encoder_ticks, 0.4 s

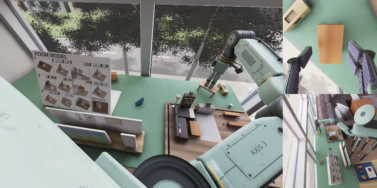R joints 37 102 -88 66 100 -97 -47, 856 -37 85, 0 0 -100, -97 24 0, 75. Torso joints 568. Base. Head 34 48. Camera 221 44 516, 55 37 -74, 56 -83 0
2467,3211,1043,2794,3190,949,1515,75,568,0,0,2048,2435,2594

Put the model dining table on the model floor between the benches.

2474,3205,1022,2812,3194,974,1521,75,567,0,0,2048,2433,2594
